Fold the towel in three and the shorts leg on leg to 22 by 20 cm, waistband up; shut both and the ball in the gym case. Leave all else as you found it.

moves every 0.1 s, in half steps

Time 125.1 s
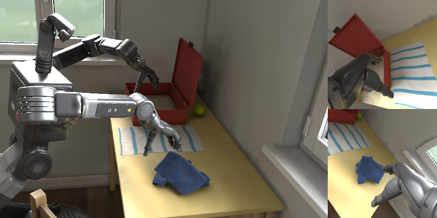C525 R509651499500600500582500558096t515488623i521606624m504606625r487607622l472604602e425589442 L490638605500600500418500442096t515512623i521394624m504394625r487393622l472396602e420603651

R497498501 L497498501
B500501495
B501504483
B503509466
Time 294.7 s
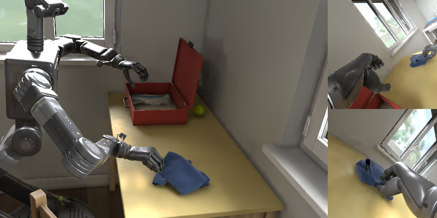C525 R510691525564577491576436489007t515533625i521555626m504556625r488556622l472559610e449639459 L479637623554574460440567544060t515491624i521416625m504416625r487416621l472414610e379617703

Rt500505500i500493499m500495500r500494500l500494500
Rt500506500i500493499m500495500r500494500l501494500
Rt500506500m500495500r500494500l501494500
Rt500507500m500495500l500494500
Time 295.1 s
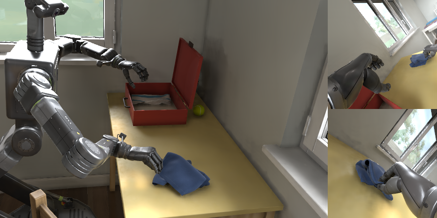C525 R510691525564577491576436489000t515536626i521550625m504550626r488548622l472552610e449639459 L479637623554574460440567544060t515491624i521416625m504416625r487416621l472414610e379617703

Rt500506498m500499499
Rt502516495i499492497m500496498
Rt503526490i498487494m501493496
Rt504532487i498484493m501492496
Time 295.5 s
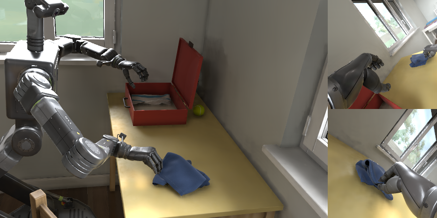C525 R510691525564577491576436489000t514537625i519550625m504549626r488547622l472548610e449639459 L479637623554574460440567544060t515491624i521416625m504416625r487416621l472414610e379617703

hold
Rt505530487
hold
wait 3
R500492500499498502500
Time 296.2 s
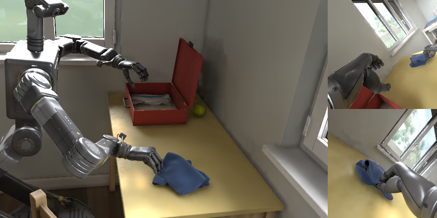C525 R510691525564577491576436489000t515538625i522549625m504550626r488547622l472548610e449639459 L479637623554574460440567544060t515491624i521416625m504416625r487416621l472414610e379617703

R502484501
R506474500499496502500
R506470500501496503500
R508466501501496504500
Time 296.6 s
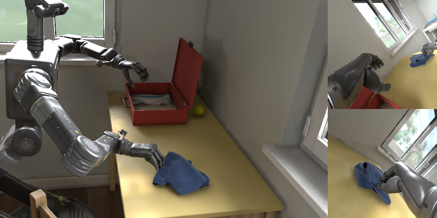C525 R511686525562578493577437491000t515538625i522549625m504550626r488547622l472548610e449637458 L479637623554574460440567544060t515491624i521416625m504416625r487416621l472414610e379617703

R508462501501494504500
R510456501501492504500e498468487
R510452501501492504500e497466484
R510446501499492502500e497466484
